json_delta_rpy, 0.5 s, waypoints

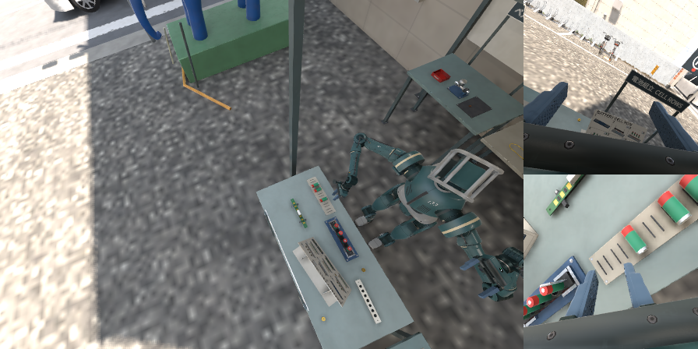R 463 -276 141, 49 5 -87, -40 -88 -27, 36. L 316 400 646, 99 8 -7, 9 -96 28, 110. Base. Camera 1011 118 1743, -7 -45 -89, -92 37 -12

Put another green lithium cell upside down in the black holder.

{"right": {"position": {"x": 2.2, "y": -43.1, "z": -88.2}, "rotation": {"roll": -24.6, "pitch": -15.8, "yaw": 24.4}}, "base": {"forward": 0.1, "left": 0.0, "turn_left": 0.0}}
